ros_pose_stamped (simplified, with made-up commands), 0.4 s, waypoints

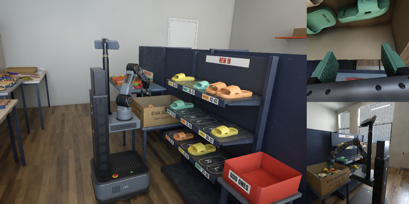R 422 382 828, 15 37 -92, -99 5 -14, 83. Base. Camera -403 -1671 1375, 39 88 -27, 92 -40 3
pose: {position: {x: 0.4223, y: 0.3816, z: 0.8280}, orientation: {x: -0.683, y: 0.702, z: 0.081, w: 0.185}}
gripper: {position: 0.0832}
base: {forward: 0.0000, left: 0.0000, turn_left: 0.000}

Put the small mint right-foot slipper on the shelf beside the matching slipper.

pose: {position: {x: 0.4033, y: 0.3811, z: 0.6683}, orientation: {x: -0.705, y: 0.688, z: 0.059, w: 0.160}}
